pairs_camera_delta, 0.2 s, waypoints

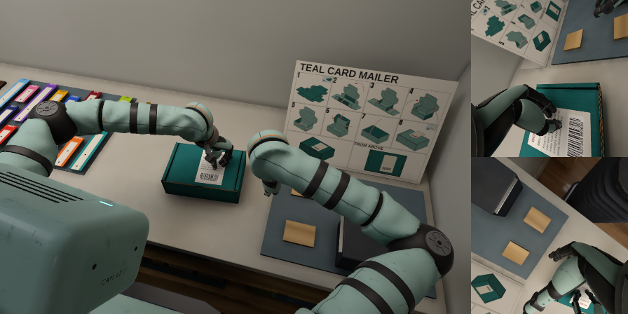R 114 36 736, 39 -28 87, -29 86 41, 81, tips 13 -11 103, 18 85 105, 3 89 105. L -47 22 864, -18 72 67, -75 34 -57, 14, tips 12 -27 105, 18 -53 105, 4 -53 106. Base. Camera 1617, -2 -62 -79

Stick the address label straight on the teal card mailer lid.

R: position x=-1 y=+1 z=+0 rotation rx=+0.0 ry=+0.1 rz=-0.5 thumb thumb_x=+0 thumb_y=+0 thumb_z=+0 index index_x=+0 index_y=+3 index_z=-1 middle middle_x=+0 middle_y=+0 middle_z=+0 | L: position x=-6 y=+27 z=-21 rotation rx=-0.2 ry=+0.4 rz=+0.0 grip=+3 thumb thumb_x=+1 thumb_y=+0 thumb_z=-1 index index_x=+1 index_y=-4 index_z=+1 middle middle_x=+0 middle_y=-1 middle_z=+0 | base forward=+1 left=+0 turn_left=+0.0
